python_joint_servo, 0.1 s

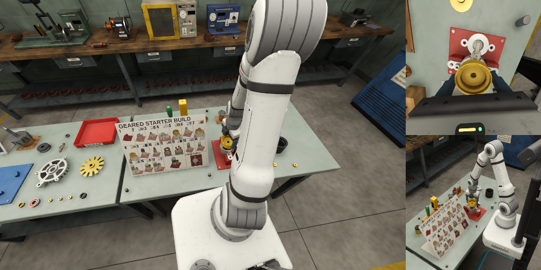R joints 19 21 137 0 22 62, 396 -118 137, 0 0 -100, -99 -15 0, 79. Torso joints 559. Base. Head -15 53. Camera -5 131 782, 58 -15 -80, -26 -97 0
arm.servo_j([0.335, 0.370, 2.383, -0.006, 0.386, 1.085])
arm.gripper.move(0.079)
torso.move(0.559)
base.move(0.000, 0.000, 0.000)
head.move(-0.261, 0.926)

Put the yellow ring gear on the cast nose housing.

arm.servo_j([0.336, 0.387, 2.383, -0.006, 0.368, 1.086])
arm.gripper.move(0.069)
head.move(-0.259, 0.925)
